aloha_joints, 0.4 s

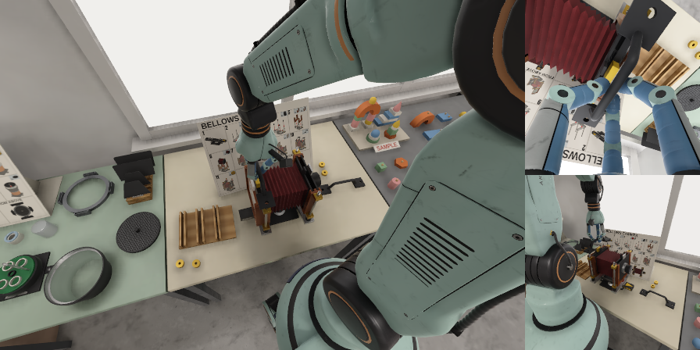R joints -6 -1 127 -1 49 -70, 337 36 303, 0 0 -100, 23 97 0, 9, tips 0 -12 147, 11 6 147, -11 7 147. Torso joints 310. Base. Camera 33 177 771, 50 -26 -83, -46 -89 0
[-0.107, -0.023, 2.211, -0.010, 0.863, -1.226, 0.06, 0.000, -0.012, 0.147, 0.011, 0.006, 0.147, -0.011, 0.007, 0.147, 0.310, 0.000, 0.000, 0.000]

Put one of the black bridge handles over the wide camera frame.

[-0.073, -0.001, 2.196, 0.032, 0.869, -1.269, 0.05, 0.000, -0.011, 0.146, 0.010, 0.006, 0.146, -0.011, 0.005, 0.146, 0.310, 0.000, 0.000, 0.000]
